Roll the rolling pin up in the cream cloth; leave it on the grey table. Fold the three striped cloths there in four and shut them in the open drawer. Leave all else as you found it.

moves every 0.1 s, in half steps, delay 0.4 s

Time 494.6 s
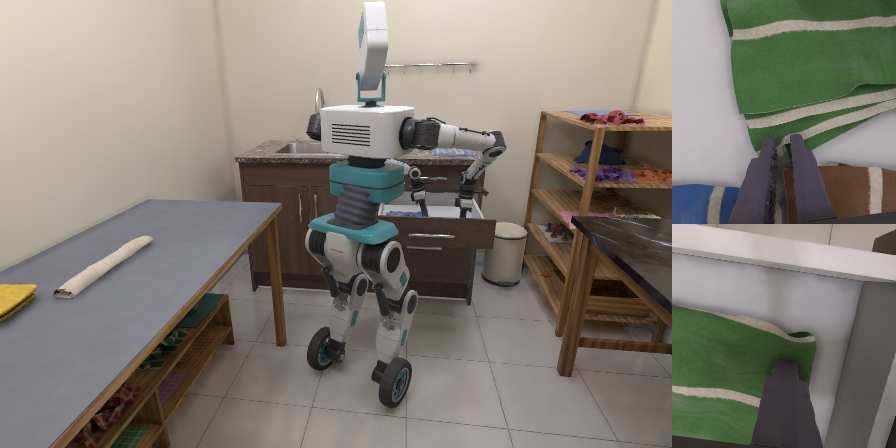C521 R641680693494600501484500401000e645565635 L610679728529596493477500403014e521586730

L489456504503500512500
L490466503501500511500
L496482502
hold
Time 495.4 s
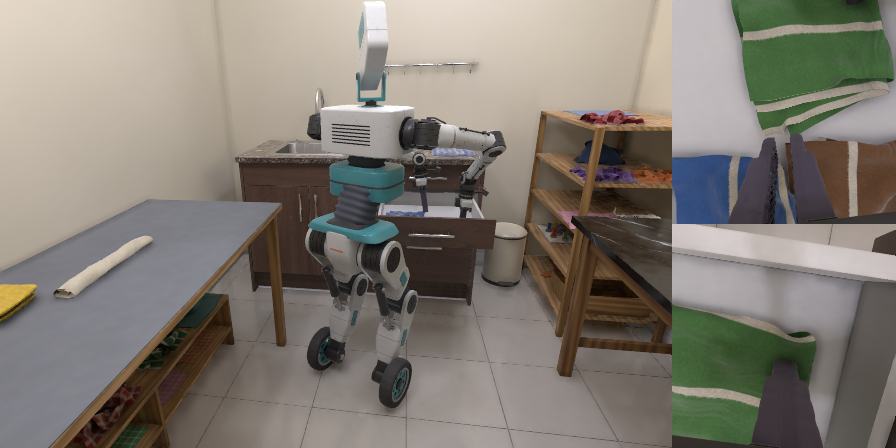C521 R641680693494600501484500401000e645565635 L607664730517598495477499403014e524576734

R501462511 L533512500497500485500
R507478526503500500500 L537516501496500482500
R515494545508500499500 L540518501498500483500
R525502568514500496500 L538518500498500483500
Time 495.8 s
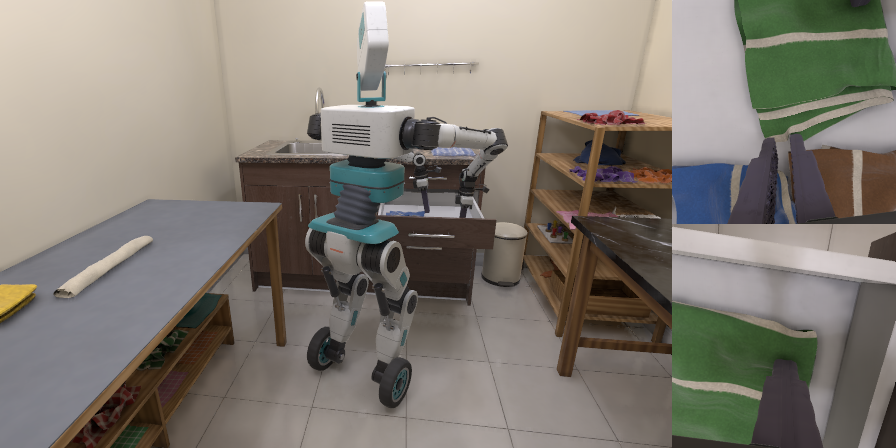C521 R641677694494600501484500401000e646563634 L609665730520598494477499403014e524577734

R533504584518502494500 L534516499497500485500
R535506591521502493500 L526518500499500489500
R534506586521500493500 L520518501501500493500
R528506568515500494500 L514522498
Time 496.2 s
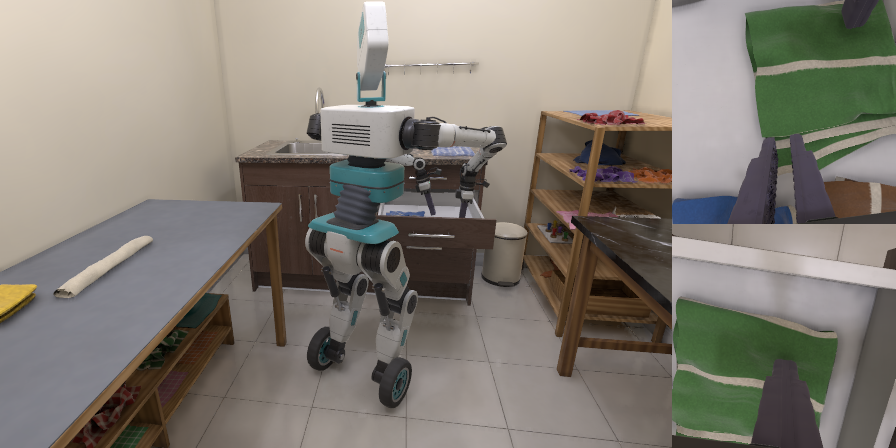C521 R644672702494600505484504401000e646562636 L618669730533594492477500403014e525581731

R520508546511500496500 L508522499
R510512526507500498500 L506524499
R504518508504500498500 L504524501
R500524500 L504520498
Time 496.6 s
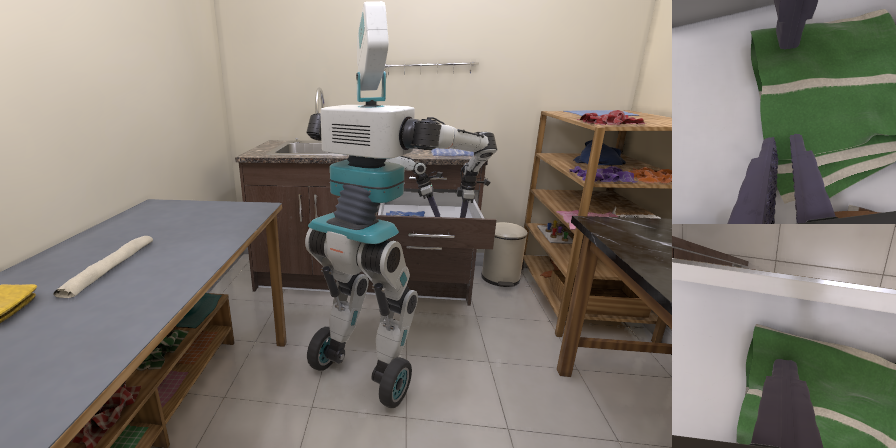C521 R651673720499598519484518403000e641568643 L623673730539592491477501403014e526585727

R501526498 L503516500
R500524500 L502512501
R500520500
R502510501 L499506502500498500500
